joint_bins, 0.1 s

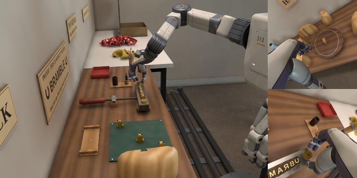R joints 113 68 -124 118 -122 90 -65, 491 -402 82, 0 0 -100, 46 -89 -1, 31, tips 14 24 124, 24 70 126, 7 69 125, -10 40 66, -21 39 60. L joints 54 72 -18 113 74 -97 28, 490 400 270, 0 0 -100, -100 0 0, 96, tips 15 12 123, 21 -106 124, 4 -106 125, -13 -107 122, -28 -104 102. Torso joints 594. Base. Camera 818 654 539, -25 -87 -42, -96 29 -3

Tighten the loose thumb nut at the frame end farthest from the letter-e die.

128 142 128 129 125 100 83 65 129 132 128 128 125 128 128 125 128 128 128 128 128 128 128 128 128 128 128 128 128 128 255 128 128 128 128 128 128 128 128 128 128 128 128 128 128 128 128 128 128 128
